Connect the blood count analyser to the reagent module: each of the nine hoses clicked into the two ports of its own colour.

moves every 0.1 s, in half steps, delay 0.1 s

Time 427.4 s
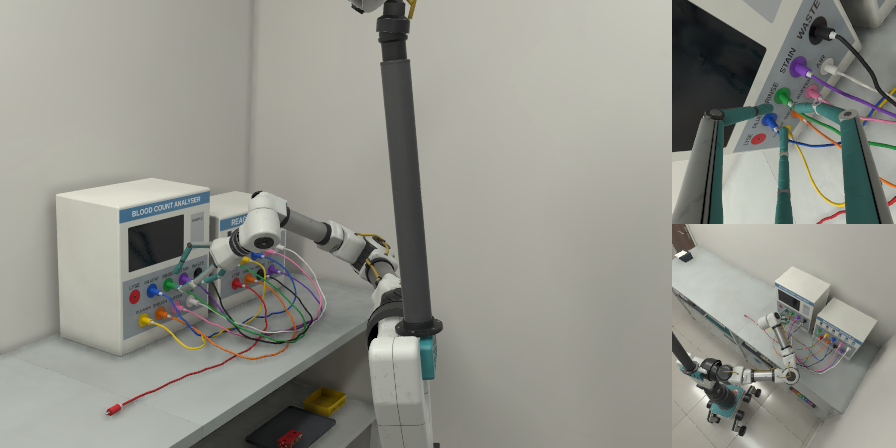C514 R411649690426558535550581470038t500475700i522513700m478513700e533634714

R508484411502450499500
R502492410502448499500
R496500408502448499500
R494508408502448499500
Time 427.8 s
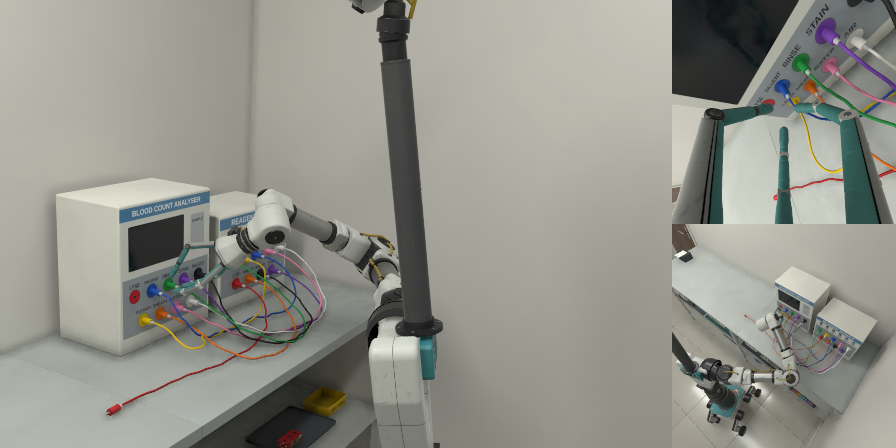C514 R411647672420559512557581488038t500475700i522513700m478513700e536634714

R492514409502448499500e509504503
R490518410502448499500
R487522412500448500500
R485526413500448500500
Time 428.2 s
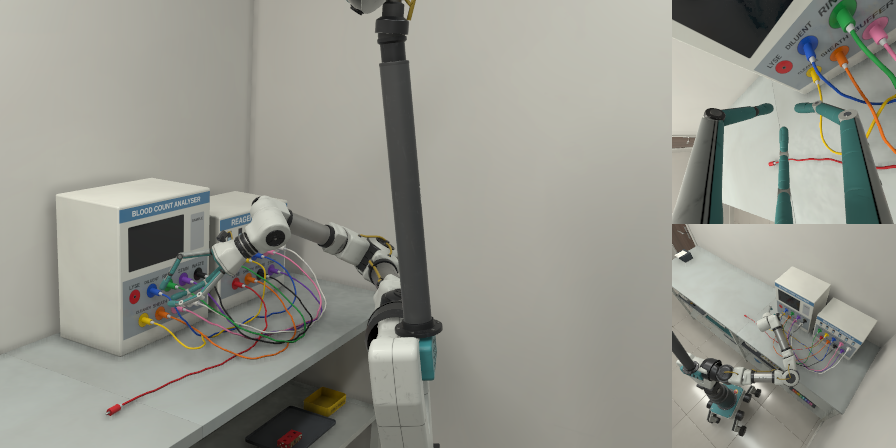C514 R410649659420559492559580504038t500475700i522513700m478513700e535635714

R485530413501448502500
R487534415503448501500
R485536416503448501500
R483538417502448499500
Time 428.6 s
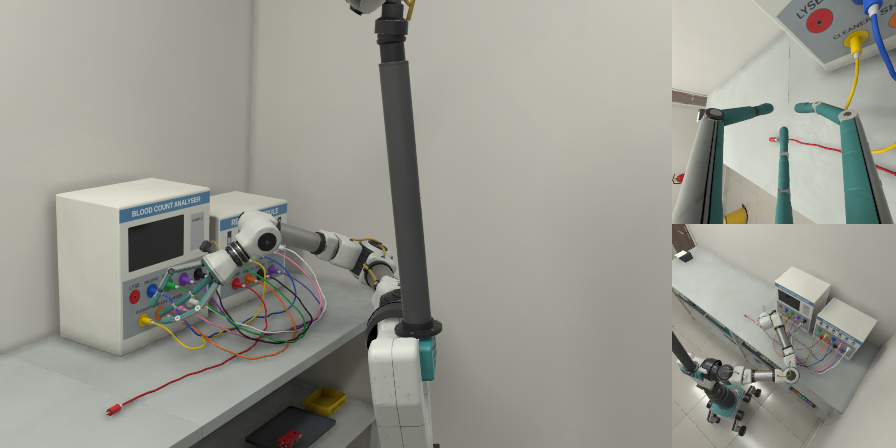C514 R407655642427560468555580524038t500475700i522513700m478513700e530637714

R482542418500448500500
R482546418500448500500
R480548420500448500500e440528485
R479550422502448499500
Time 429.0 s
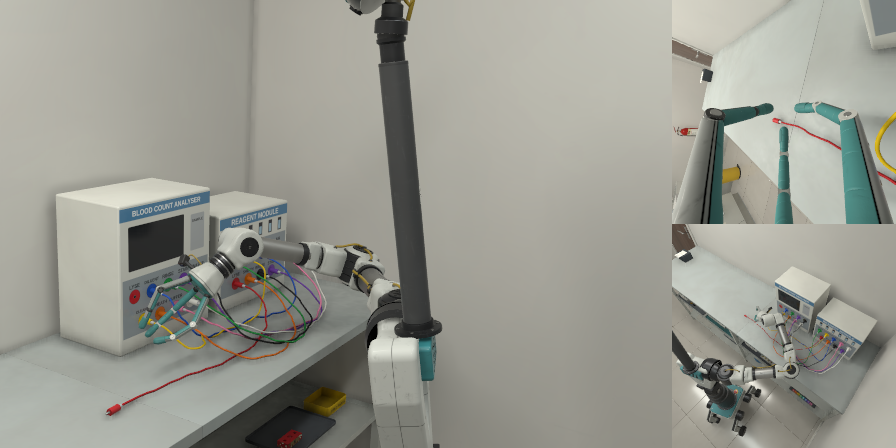C514 R405663628439560448546580539038t500475700i522513700m478513700e521642712

R479554425503448501500
R480558427503448501500
R481562428503448501500
R480562434500458500500
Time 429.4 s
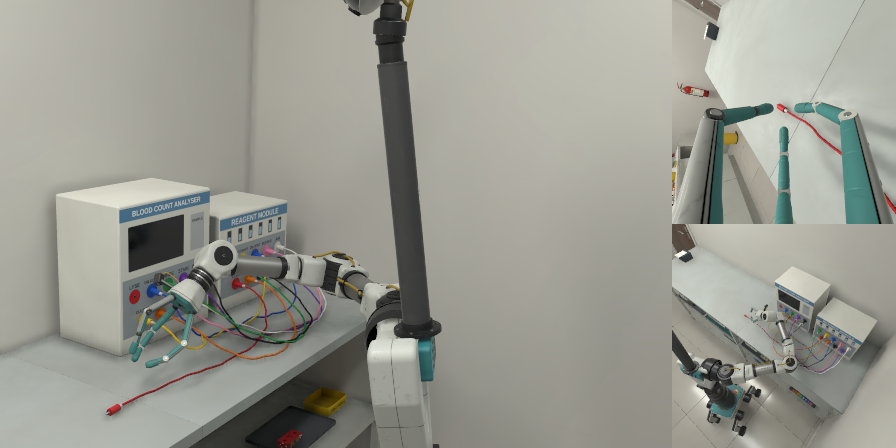C514 R403671617455561435535579550038t500475700i522513700m478513700e512645709

R482560440500472500500
R488550453
R493534468
R498520482
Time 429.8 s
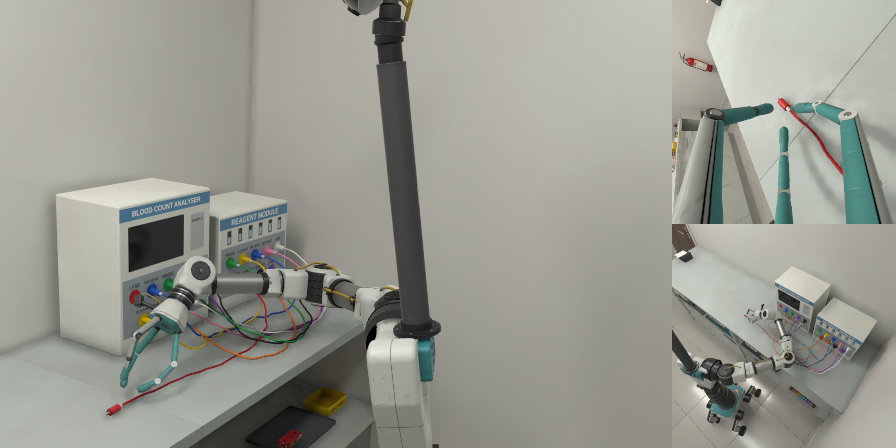C514 R400681607466562429527579555038t500475700i522513700m478513700e501652703

hold
hold
hold
hold
hold
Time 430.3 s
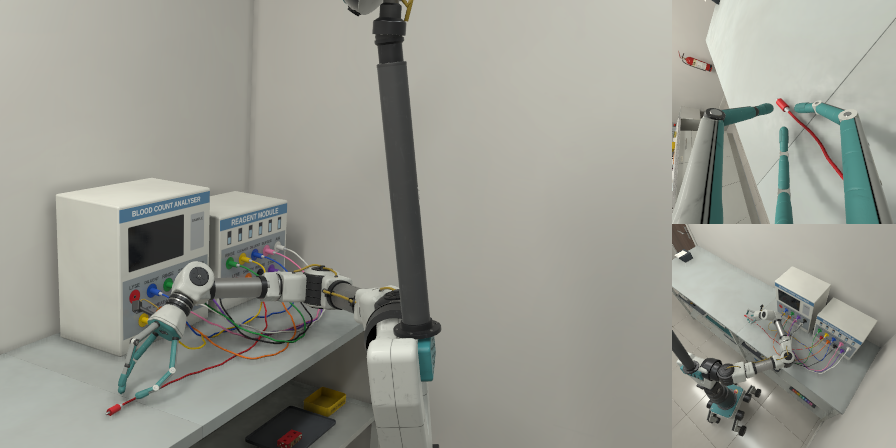C514 R400683606466562429527579555038t500475700i522513700m478513700e500653703

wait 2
R494508480t500506500i495497500m505497500
R486520464t500510500m509495500
R483528461500498500500t500505500i495497500m505497500
R488526472t500504500i495497500m505498500
R496520486t500504499i494497498m505497498
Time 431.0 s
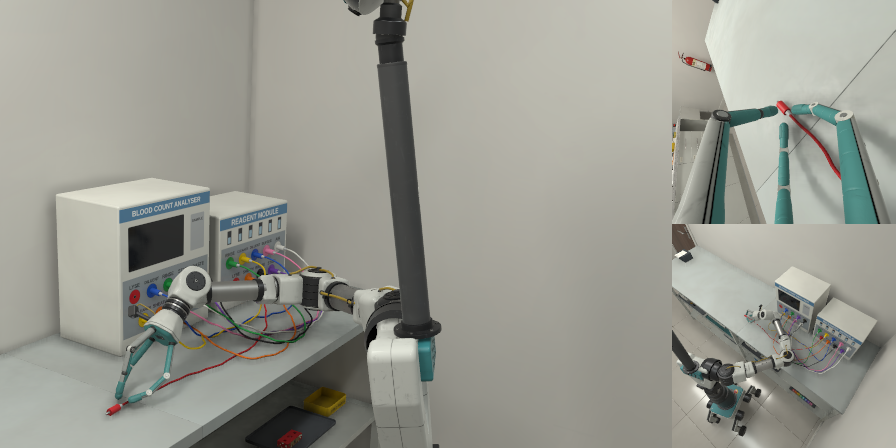C514 R398686602466562429527579555023t500483700i516509700m485509700e497655701

R499514491t500502500i498499500m502499500
R499510491
R498504489
R498500489
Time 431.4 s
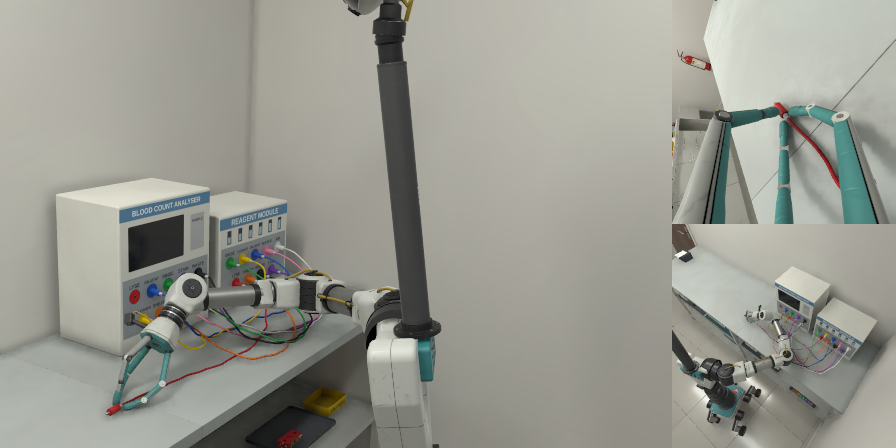C514 R397689600466561429526579555016t500485699i513507699m487507699e496656700

R499500491
R499500496
R502500499e501496502
hold
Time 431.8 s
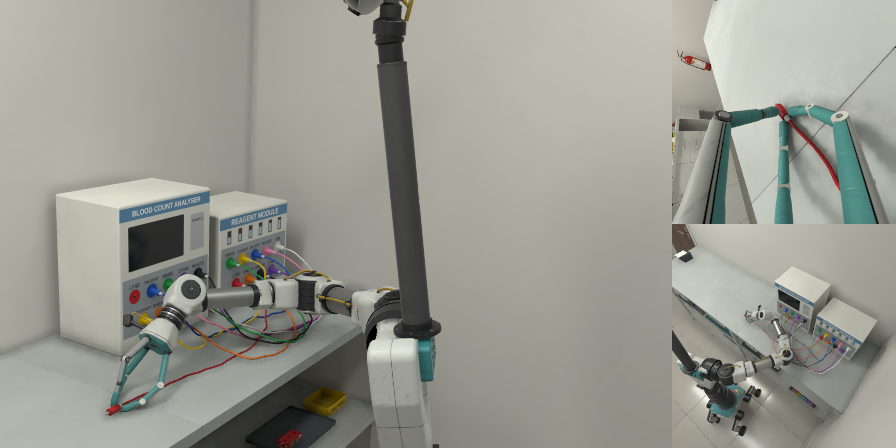C514 R397689600466561429526579555016t500485700i513506699m488506699e495656700

Rm499502501
Ri501503501
Rm499503501
hold
Ri501504500
R502500499t500505500i495499500m504499500
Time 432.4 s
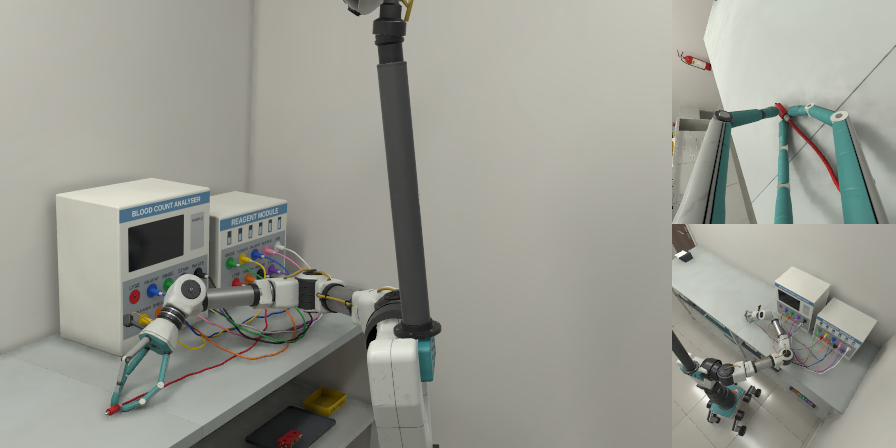C514 R397689600466561429527579555016t500485700i513506699m488506699e495655700

R502504499
Rt500505500m505498500
Rt500502499i498500499m503500499
Rt500506497i493497497m508497497
Rt500508497i491496497m509497497
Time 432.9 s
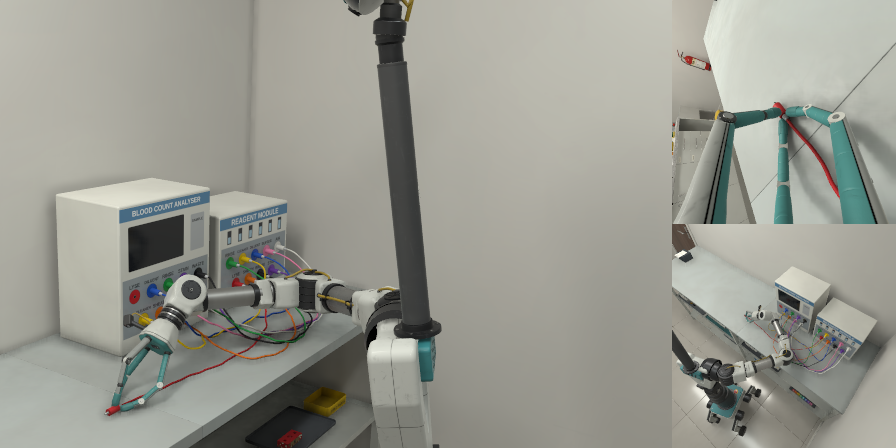C514 R397689600466561429526579555009t500489700i510504700m490504700e496655700

R502502496i493497498m508497497
Rt500507498i493497498m508497497
R501502494
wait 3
R499500496
R499498496
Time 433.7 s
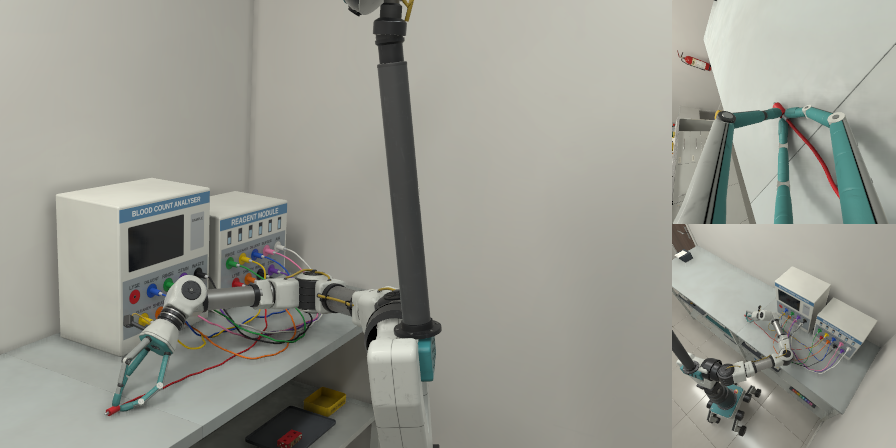C514 R397689600466561429526579555007t500489699i508504699m491504699e496655700

hold
R502496496
R502492496
R502490496
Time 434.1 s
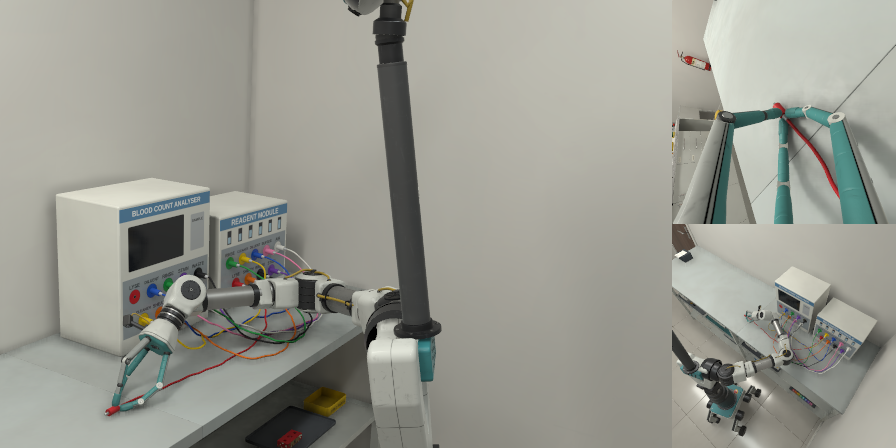C514 R397689600466561429527579555007t500490699i508504699m491504699e495655700

R501486497
R501480497
R501476497t500506498i491495496m509495496
R502476496t500507498i490494496m511494496
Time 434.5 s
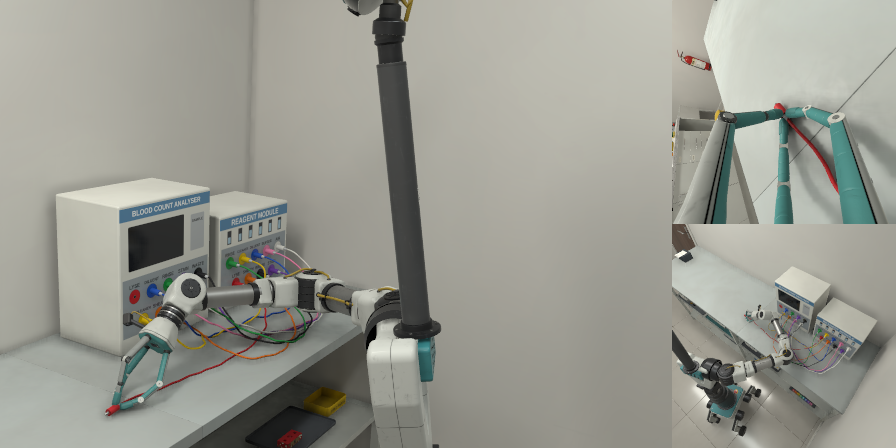C514 R397687600466561429527579555005t500492698i508505699m491504699e495654700

R502482496t500508497i488493495m512494495
Rt500509497i487493495m514493495
Ri486492494m514492494
R502496499t500509497
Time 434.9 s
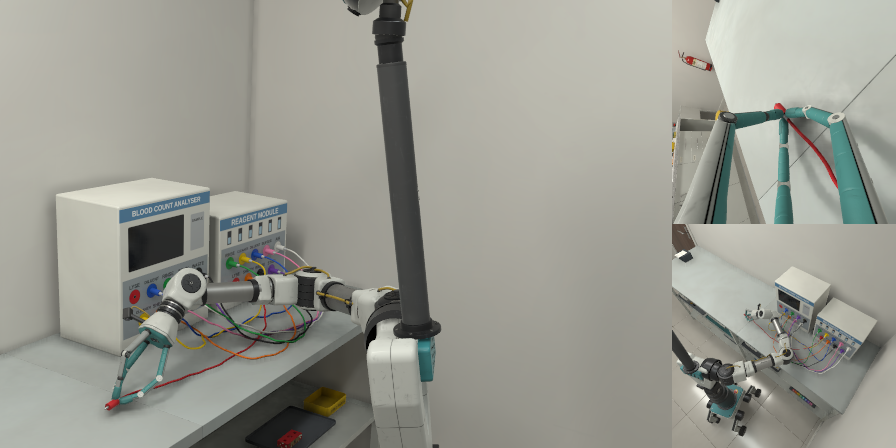C514 R397685599466561429526579555004t500493698i508505699m492504699e495653700

hold
hold
hold
R509492503500508500500
R518484509501516502500
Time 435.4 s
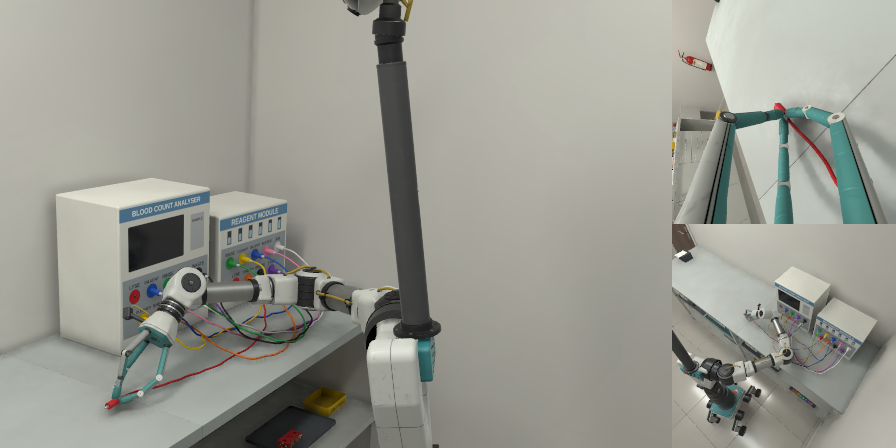C514 R397685600466561429527579555004t500493698i508505699m492504699e495653700

R529474522501530502500
R533466531501538502500
R532462541498544501500
R531462547498546501500
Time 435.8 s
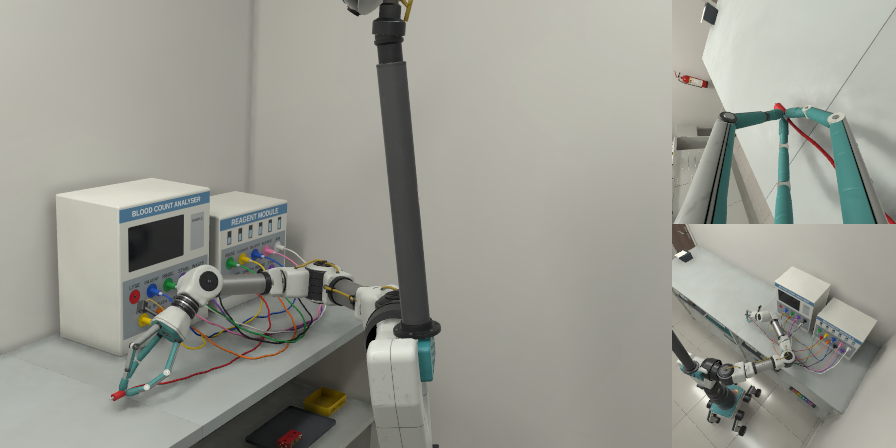C514 R400680605452561437536579549004t500493698i508504699m492504699e504648705

R528464549498548501500
R526464550498548501500
R523466549498548501500
R522466550498548501500
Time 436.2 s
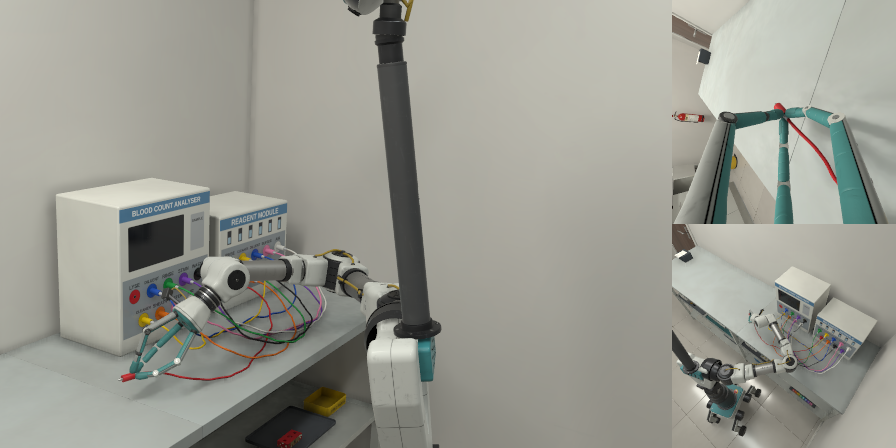C514 R403675614437560451547580537004t500493698i508504699m492504699e514642710

R519466550500550500500
R516466549501550502500e527470508
R516466549501550502500
R515468550499550503500
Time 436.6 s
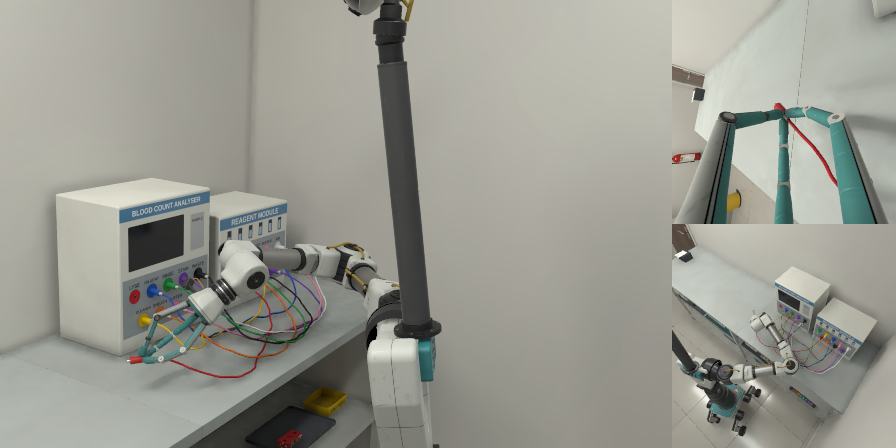C514 R405670624425559470555580523004t500493698i508504699m492504699e518638711

R513466552498550501500
R511468553498550501500
R510468551498548501500
R510468551499548503500
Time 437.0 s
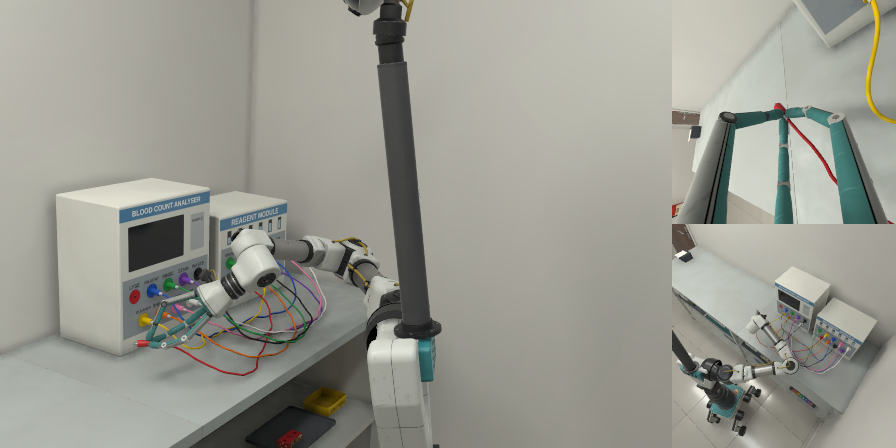C514 R407665635419558491558581507004t500493698i508505699m492504699e518635711

R508468552499548503500
R506468552501550502500
R504470553501550502500e467478486
R501470552501550502500e463476484
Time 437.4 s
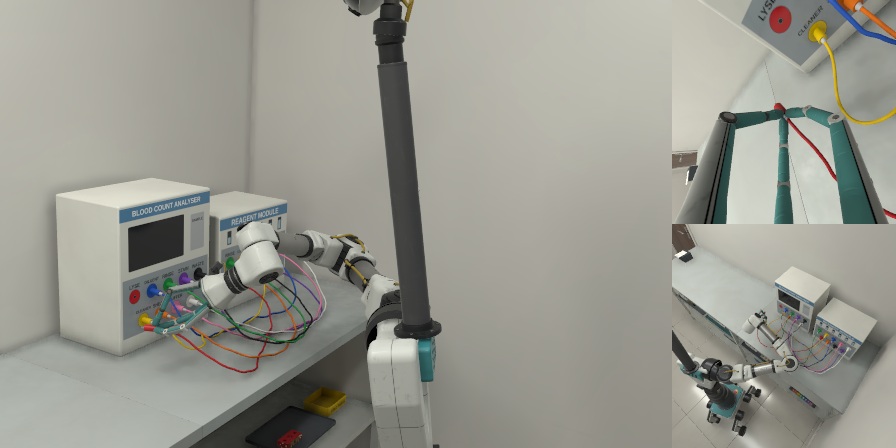C514 R407661644419557510557582493004t500493698i508505699m492504699e515633710

R498470554499550503500e464474483
R493472555498548501500
R484474559498542501500
R476476562500534500500
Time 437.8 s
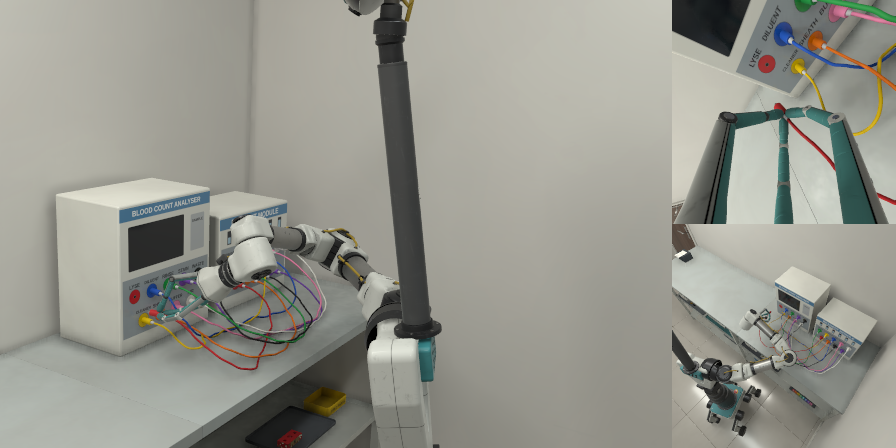C514 R407656656425557533551582476004t500493698i508504699m492504699e508628706

R470482556501522502500
R468488546
R474494529
R482496517
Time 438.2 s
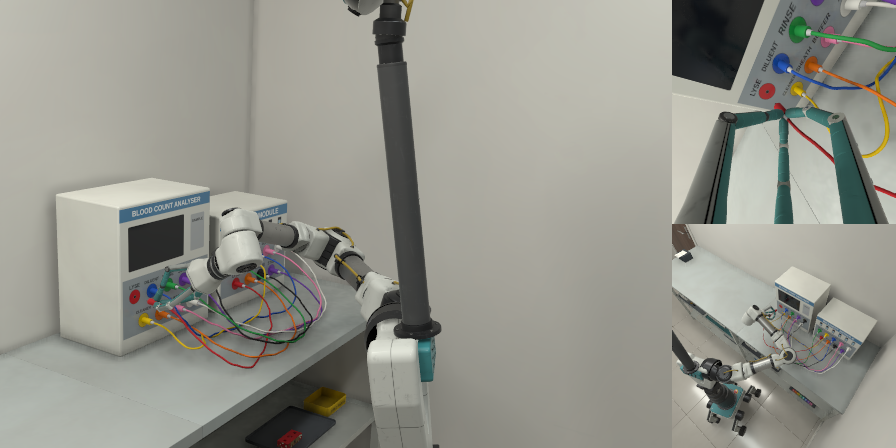C514 R402654665428557540549582471004t500493698i508504699m492504699e506628706

hold
hold
hold
hold
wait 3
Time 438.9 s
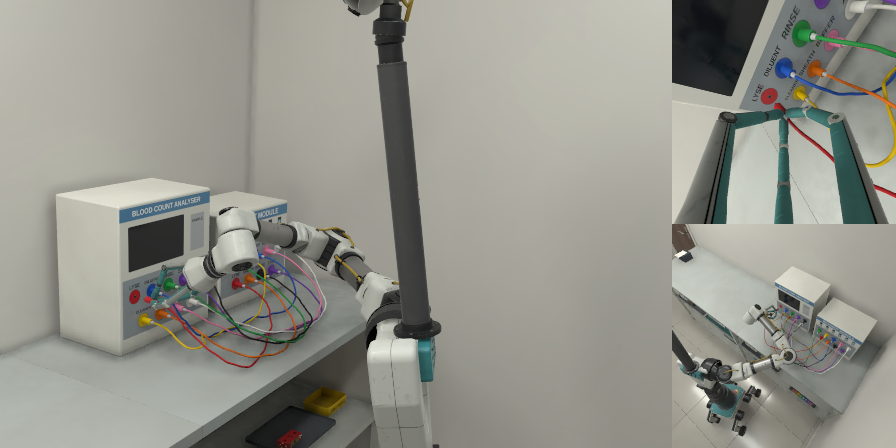C514 R401654666428556540548583471004t500493698i508504699m492504699e506628706

R488498503
R478498510499500498500
R470498513
R473498513
R479496509
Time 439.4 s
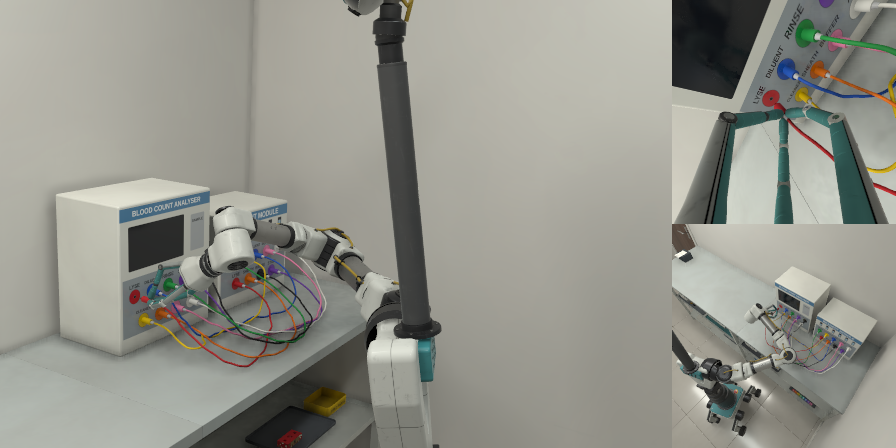C514 R398654667428557540549582471004t500493698i508504699m492504699e506628705

R487496506
R491496504
R492496503
R489494505
